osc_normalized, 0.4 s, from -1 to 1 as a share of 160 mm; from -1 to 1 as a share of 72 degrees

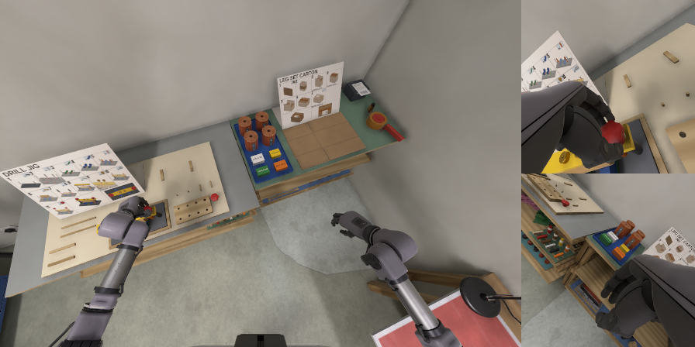R 310 -320 188, 0 0 -100, 82 57 0, 22, tips 15 29 124, 22 66 126, 5 65 125, -11 40 66, -27 38 60. L 392 508 152, 0 1 -100, -84 -54 0, 32, tips 16 -22 124, 22 -69 126, 5 -67 125, -12 -41 58, -27 -38 53. Base. Head 0 66. Camera 220 0 928, 41 0 -91, 0 -100 0

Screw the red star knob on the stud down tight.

[0.000, 0.000, 0.000, 0.000, 0.000, 0.000, 0.55, 0.000, 0.000, 0.000, 0.000, 0.000, 0.000, 0.000, 0.000, 0.000, 0.000, 0.000, 0.000, 0.000, 0.000, 0.000, -0.008, -0.007, -0.006, 0.000, 0.005, -0.555, 0.65, 0.000, 0.008, 0.001, 0.000, 0.000, 0.000, 0.000, -0.007, 0.004, -0.001, -0.004, -0.008, -0.002, -0.007, -0.010, 0.000, 0.000, 0.000, 0.000, 0.000]
